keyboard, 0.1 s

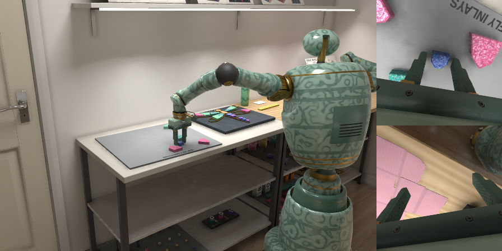R 941 485 2017, 0 100 0, -22 0 -98, 110. L -38 609 1540, 0 100 0, -72 0 -70, 43. Base. Camera 638, 0 32 95, 100 0 0

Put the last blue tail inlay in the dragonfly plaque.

L> x18
